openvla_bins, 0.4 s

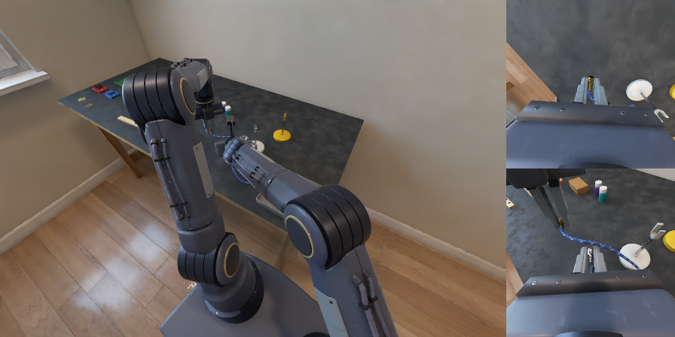R -95 -103 728, -25 -27 93, 95 -24 19, 11. L -170 -154 744, -2 64 77, 91 -32 28, 11. Camera 588, 0 -64 -77

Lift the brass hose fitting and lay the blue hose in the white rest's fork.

194 94 113 147 134 143 2 95 120 96 125 121 120 0
